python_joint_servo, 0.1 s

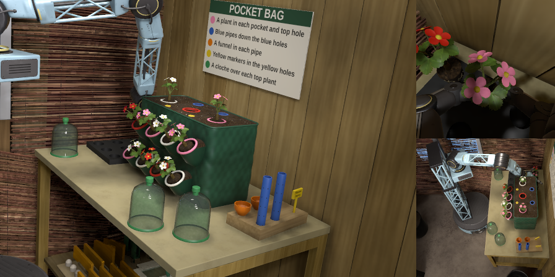R joints 42 73 30 102 -3 -27 48, 835 -169 71, 70 5 -71, 7 -100 0, 20, tips 0 -24 157, 30 122 159, 0 20 159, -30 121 160. Torso joints 611. Camera -953 -1412 682, 84 47 -27, 52 -85 11
arm.servo_j([0.732, 1.268, 0.525, 1.784, -0.059, -0.476, 0.842])
arm.gripper.move(0.020)
arm.move_thumb(0.000, -0.024, 0.157)
arm.move_index(0.030, 0.122, 0.159)
arm.move_middle(0.000, 0.020, 0.159)
arm.move_ring(-0.030, 0.121, 0.160)
torso.move(0.611)

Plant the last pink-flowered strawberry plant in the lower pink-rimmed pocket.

arm.servo_j([0.723, 1.271, 0.524, 1.768, -0.052, -0.466, 0.841])
arm.gripper.move(0.018)
arm.move_thumb(0.000, -0.022, 0.157)
arm.move_index(0.030, 0.122, 0.160)
arm.move_middle(0.000, 0.018, 0.159)
arm.move_ring(-0.030, 0.121, 0.161)
